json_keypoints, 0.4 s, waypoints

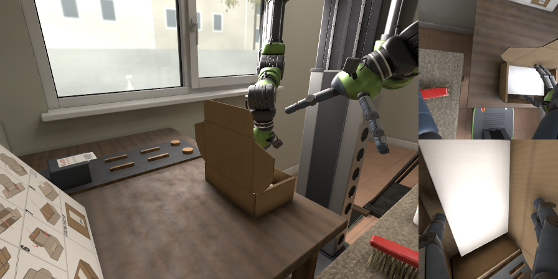R 461 22 72, 50 -1 -87, 87 -2 50, 126, tips 0 -76 145, 12 74 147, -12 74 147. L 469 256 264, 56 -13 -82, -2 -99 15, 126, tips 0 103 127, 12 -103 129, -12 -103 129. Base. Camera 926 487 410, -54 -77 -34, -82 57 -2
{"right": {"points": [401.2, 23.6, 176.2, 397.3, 23.6, 35.8, 524.1, 20.5, 108.2], "thumb": [0.0, -75.6, 145.3], "index": [11.5, 74.4, 146.5], "middle": [-11.5, 74.4, 146.6]}, "left": {"points": [402.1, 271.8, 361.8, 467.5, 183.4, 274.4, 471.0, 327.9, 253.0], "thumb": [0.0, 103.5, 126.7], "index": [11.5, -102.8, 128.7], "middle": [-11.5, -102.9, 128.6]}, "base": [0.0, 0.0, 0.000]}

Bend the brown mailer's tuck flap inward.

{"right": {"points": [397.5, 24.3, 185.4, 395.6, 24.0, 44.9, 521.4, 21.1, 119.2], "thumb": [0.0, -75.5, 145.4], "index": [11.5, 74.2, 146.7], "middle": [-11.5, 73.6, 146.8]}, "left": {"points": [402.2, 271.9, 361.7, 467.6, 183.5, 274.2, 471.1, 328.0, 252.9], "thumb": [0.0, 103.4, 126.8], "index": [11.5, -102.7, 128.8], "middle": [-11.5, -102.9, 128.7]}, "base": [0.0, 0.1, 0.000]}
